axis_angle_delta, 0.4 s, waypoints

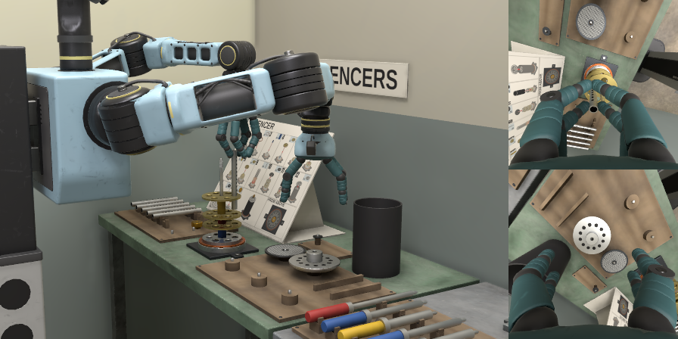R 499 -156 168, 0 0 -100, -76 65 0, 107, tips 19 -61 131, 19 62 131, -19 61 131, -19 -61 131. L 454 82 231, 1 -4 -100, -97 -26 1, 0, tips 19 4 131, 19 -9 130, -19 -12 131, -19 14 131. Base. Camera -359 -1374 502, 50 85 -18, 86 -51 0

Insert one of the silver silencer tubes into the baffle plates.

right position: 0.0 0.0 0.0; gripper: 10.6; thumb: 0.0 0.0 0.0; index: 0.0 0.0 0.0; middle: 0.0 0.1 0.0; ring: 0.0 0.0 0.0
left position: -0.1 0.2 -6.4; rotation: 0.97 0.23 0.00 11.0; thumb: 0.0 -0.2 -0.2; index: 0.0 0.3 -0.1; middle: 0.0 0.5 -0.2; ring: 0.0 -0.6 -0.2
base: 0.0 0.0 0.0
